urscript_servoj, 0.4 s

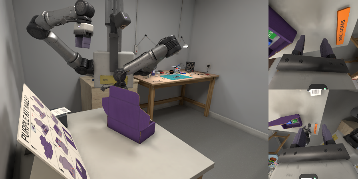R joints 140 34 -98 102 -53 105 -68, 402 -152 410, 10 -9 -99, -70 -71 0, 50. L joints 122 18 -121 127 105 -57 6, 361 45 79, 0 1 -100, -100 1 0, 48. Torso joints 397. Base. Camera 1260 33 437, -95 10 -29, 9 99 4
servoj([2.4486, 0.6008, -1.7131, 1.7738, -0.9171, 1.8288, -1.1870]) # right
rq_move(119) # right
servoj([2.1225, 0.3107, -2.1171, 2.2095, 1.8299, -1.0030, 0.0963]) # left
rq_move(123) # left
set_torso([0.397])
set_base([0.000, 0.000, 0.0000])

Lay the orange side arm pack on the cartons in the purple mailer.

servoj([2.4469, 0.6020, -1.7141, 1.7784, -0.9187, 1.8254, -1.1853]) # right
servoj([2.1554, 0.2133, -2.1290, 2.3491, 1.7616, -0.8990, 0.6258]) # left
set_torso([0.399])
set_base([0.000, 0.000, -0.0004])
